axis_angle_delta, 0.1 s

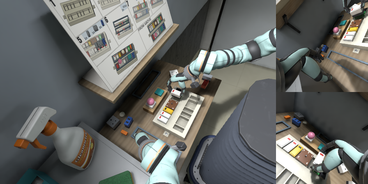R 424 6 101, -9 18 -98, 100 -2 -9, 40, tips 13 12 105, 17 64 105, 3 65 105. L 404 294 121, 0 0 -100, -94 34 0, 50, tips 13 -8 104, 17 -71 106, 4 -71 105. Base. Camera 269 408 671, 43 -44 -79, -82 -56 -14

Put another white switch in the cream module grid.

right position: -0.1 0.1 -0.4; rotation: 0.25 0.30 0.92 0.7; gripper: 2.5; thumb: 0.1 2.1 -0.4; index: 0.0 -1.3 -0.2; middle: 0.0 -0.8 -0.2
left position: 0.0 0.0 0.0; gripper: 5.0; thumb: 0.0 0.0 0.0; index: 0.0 0.0 0.0; middle: 0.0 0.0 0.0
